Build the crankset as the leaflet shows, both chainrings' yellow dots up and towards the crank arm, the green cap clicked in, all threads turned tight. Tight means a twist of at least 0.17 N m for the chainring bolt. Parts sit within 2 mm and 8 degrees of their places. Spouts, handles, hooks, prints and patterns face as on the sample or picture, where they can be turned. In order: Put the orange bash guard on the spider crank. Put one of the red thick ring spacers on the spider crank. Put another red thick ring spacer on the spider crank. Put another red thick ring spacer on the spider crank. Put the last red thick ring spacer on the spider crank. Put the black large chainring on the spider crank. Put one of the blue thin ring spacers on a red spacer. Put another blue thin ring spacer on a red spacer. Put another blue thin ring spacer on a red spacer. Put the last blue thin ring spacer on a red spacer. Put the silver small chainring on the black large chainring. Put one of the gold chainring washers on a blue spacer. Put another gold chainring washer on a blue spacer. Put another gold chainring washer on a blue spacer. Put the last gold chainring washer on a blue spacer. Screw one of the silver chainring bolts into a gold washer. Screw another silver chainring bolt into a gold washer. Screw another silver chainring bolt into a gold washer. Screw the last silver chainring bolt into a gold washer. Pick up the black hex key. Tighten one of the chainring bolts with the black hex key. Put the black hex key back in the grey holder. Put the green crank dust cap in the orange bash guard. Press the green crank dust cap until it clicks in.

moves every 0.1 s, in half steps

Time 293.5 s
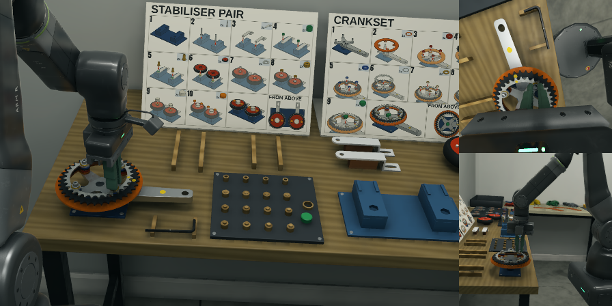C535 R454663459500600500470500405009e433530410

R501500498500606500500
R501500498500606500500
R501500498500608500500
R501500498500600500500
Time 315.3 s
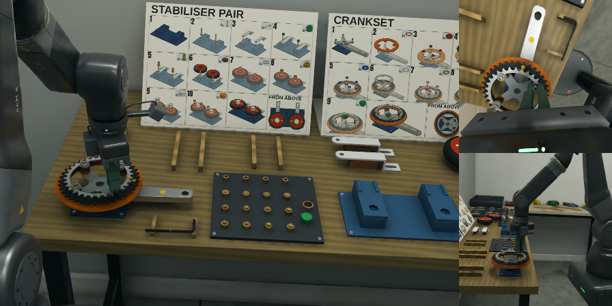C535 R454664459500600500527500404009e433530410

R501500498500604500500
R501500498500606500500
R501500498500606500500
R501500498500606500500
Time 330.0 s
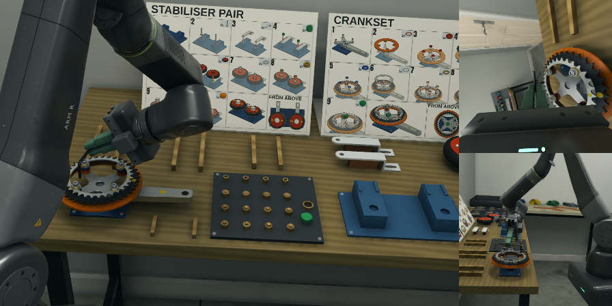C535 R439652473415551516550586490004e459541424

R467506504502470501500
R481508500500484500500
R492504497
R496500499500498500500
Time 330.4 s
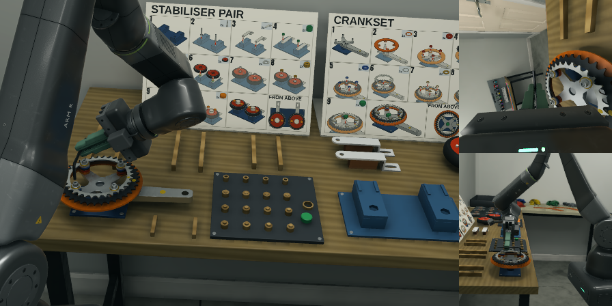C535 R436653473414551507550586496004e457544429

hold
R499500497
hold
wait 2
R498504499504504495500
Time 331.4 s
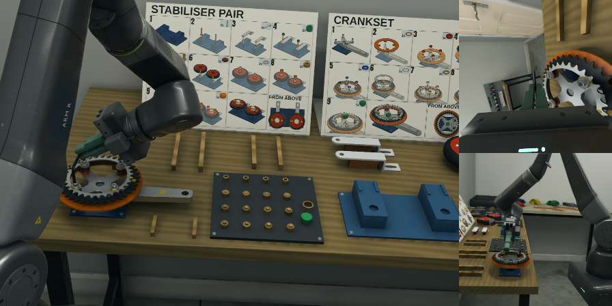C535 R435655474416554511553584496004e456543428

R504502499501502498500
R503502497501504498500
R503502497500506500500
R503502497503508499500
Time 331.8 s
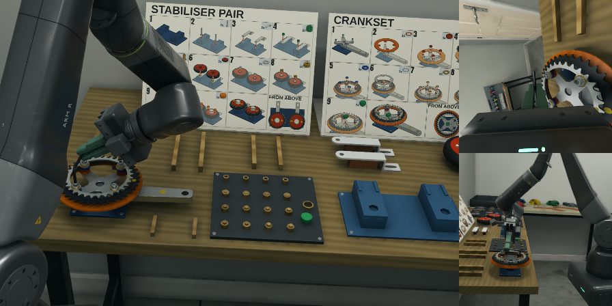C535 R436656473417554513554584494004e457543428

R503502499501510498500
R501500498500506500500
hold
hold
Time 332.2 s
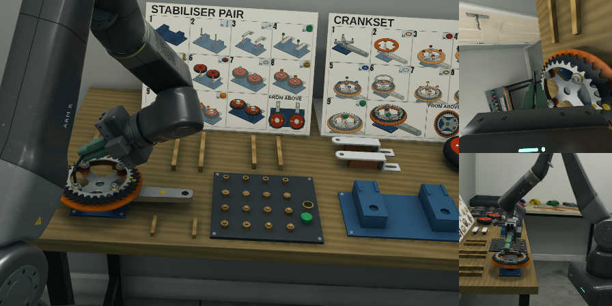C535 R437656473417554517553584492004e457542427

R505500497501514498500
R512500496501528498500
R515500494500532500500
R515500494500532500500
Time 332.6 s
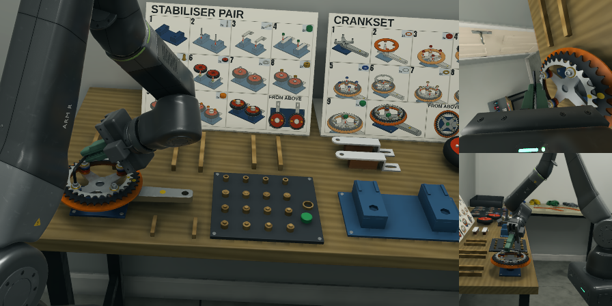C535 R439656473422554531551584483004e458540423

R515500492501532498500
R514500490499530497500
R514500490498530499500
R514500490498530499500
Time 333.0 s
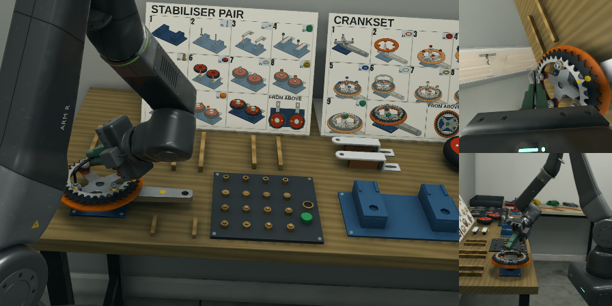C535 R442656472431554549546584472004e459537417

R515500488498530499500
R513500485498530499500
R513500485498530499500
R511500485498528499500
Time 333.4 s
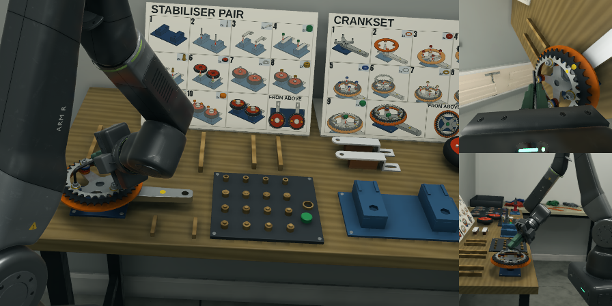C535 R445656471443554562539584463004e459535411

R508500488498518499500
hold
hold
R496498499500490500500
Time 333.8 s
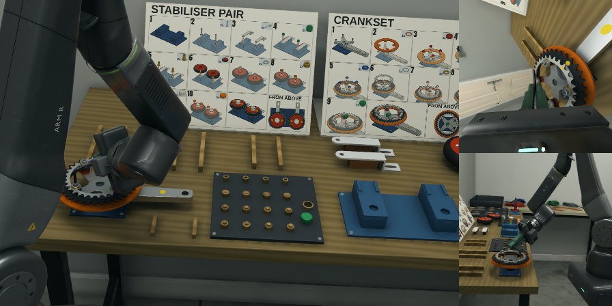C535 R446657470450554568534584458004e458534410

R493498502500484500500
R494492500500488500500
R496484499501494498500
R497478501
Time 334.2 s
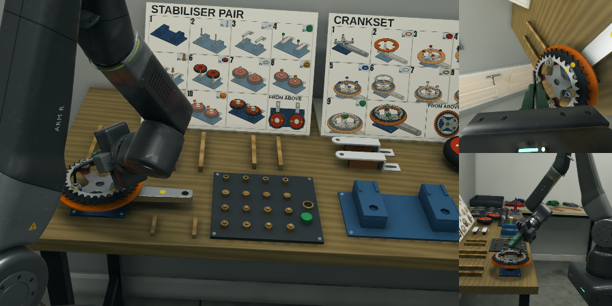C535 R445655470445554564538584461004e457534410

R496476507500496500500
R492482523500486500500
R488490542500474500500
R484498560500464500500
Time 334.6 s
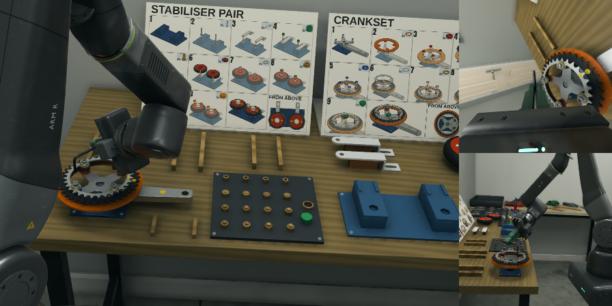C535 R444651475439554557542584466004e455533411

R482502568500458500500
R483504564500462500500
R487504553502468501500
R490506530502478501500
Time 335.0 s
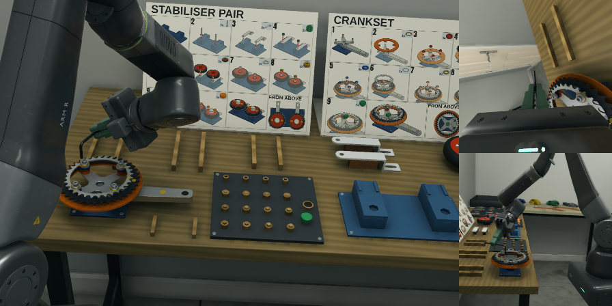C535 R440652489425554537550584479004e456541425

R495508515500490500500
R496504505
hold
R498500499
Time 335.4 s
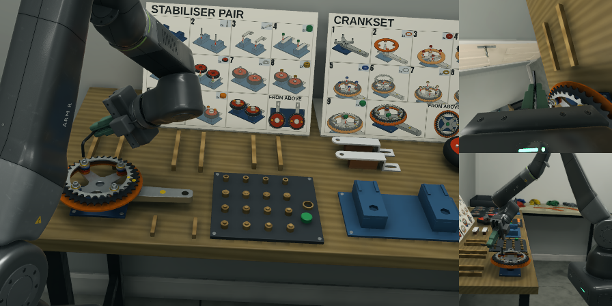C535 R440654491423554534551584481004e456543428

R498500499500498500500
hold
hold
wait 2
R499498496
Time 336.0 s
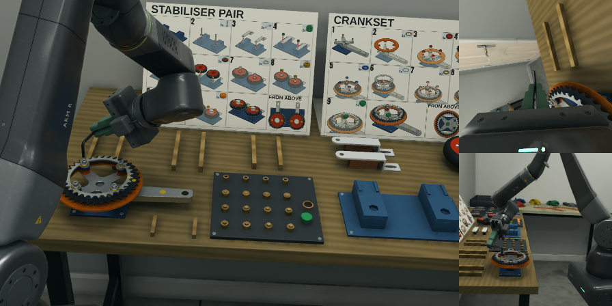C535 R440654492423554533551584482004e456543428

hold
hold
R499498497
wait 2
R499504497501504496500
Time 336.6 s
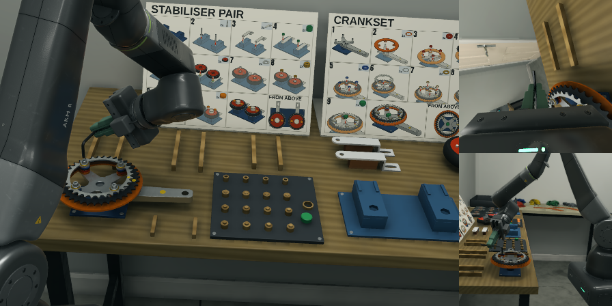C535 R440654491423554533551584481004e456543428

R498508499503508492500
R498508499502506494500
R499506497
R503504497501502498500
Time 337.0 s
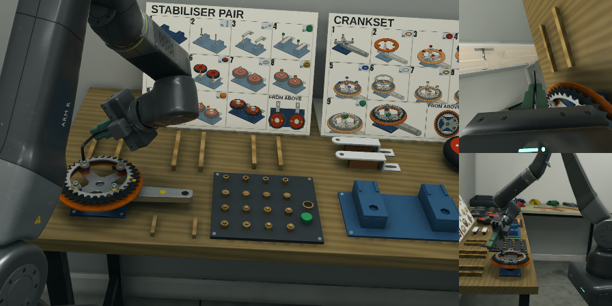C535 R440655491426556537553582480004e456542428

hold
R503502497501504498500
R503500497500506500500
R503500497500508500500
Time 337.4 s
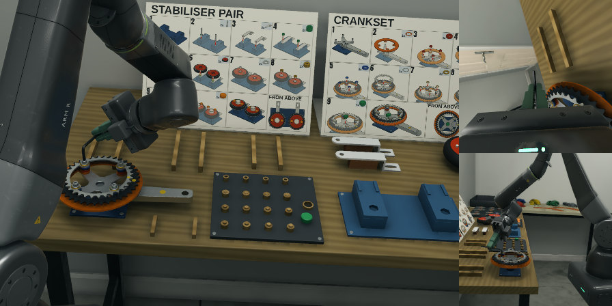C535 R441656491427557539553582479004e456542427

R501502496500508500500
R501500496500506500500
hold
hold
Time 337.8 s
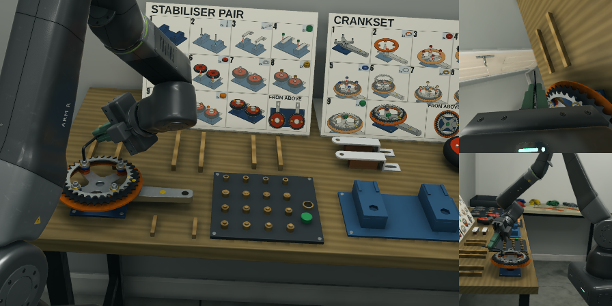C535 R441656491429556542551582476004e456542426

R504500495501514498500
R511500491501528498500
R514500490500532500500
R513500487498530499500
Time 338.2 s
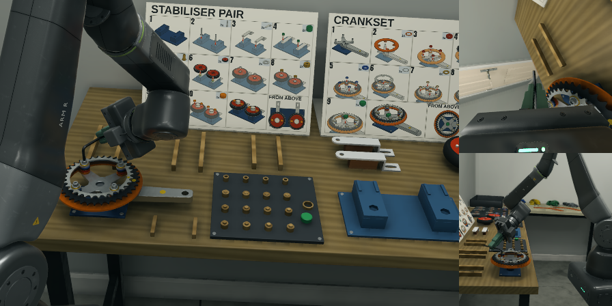C535 R444656490439556556546583467004e456539422

R513500487498530499500
R511500487498532499500
R511500485498532499500
R511500485498530499500
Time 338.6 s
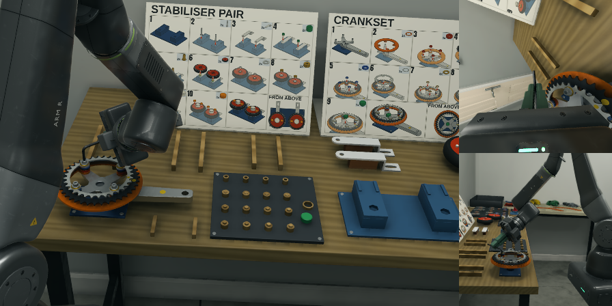C535 R446656488453556568538582458004e454536417

R509500484498530499500
R510500482500530500500
R508500482499530502500
R508500482497528501500
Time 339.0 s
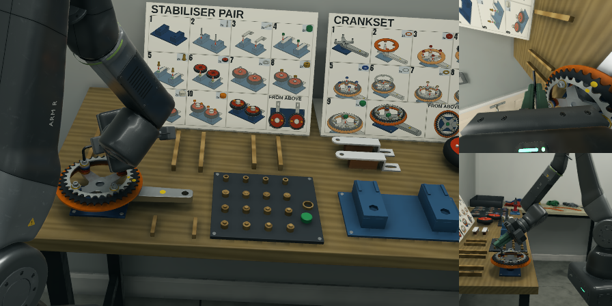C535 R448656485472556578525583450004e453534413

R505500485497516501500
hold
hold
R499500497498492499500
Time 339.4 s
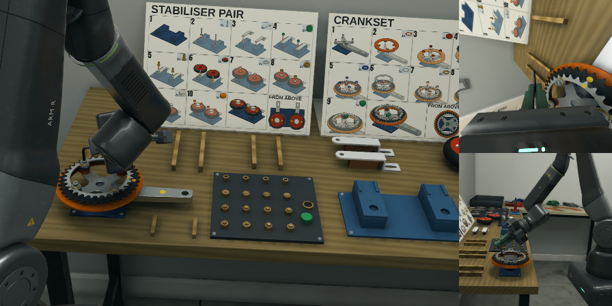C535 R448656485475556579523583449004e453533412

R495498503498484499500
R495492503498486499500
R498484499
R503474499500498500500
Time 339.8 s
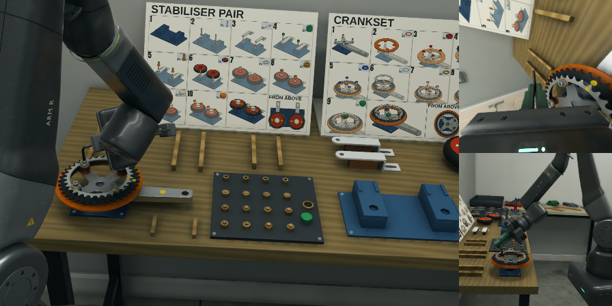C535 R448655485469558576528581449005e452533411

R510470501501494503500
R533472509503484503500
R556480514503474503500
R563494513501468503500
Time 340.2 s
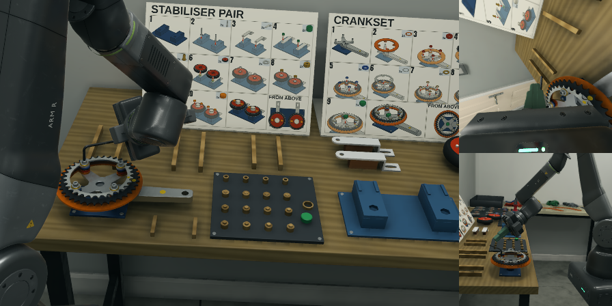C535 R456651487457557570536582455000e454533410

R546504509499476502500
R518504502500490500500
hold
hold
